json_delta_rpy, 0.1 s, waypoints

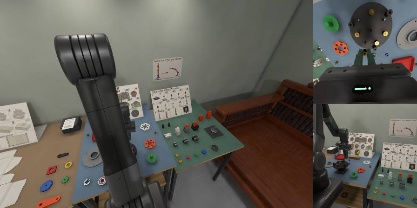R 426 -25 133, 1 -1 -100, 17 98 -1, 13. Base. Camera -87 -29 740, 77 -27 -58, -33 -94 0

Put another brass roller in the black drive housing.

{"arm": {"position": {"x": -14.1, "y": 5.2, "z": -9.6}, "rotation": {"roll": 0.1, "pitch": 0.3, "yaw": 0.0}, "grip": 0.00}, "base": {"forward": 0.4, "left": -0.2, "turn_left": 0.0}}
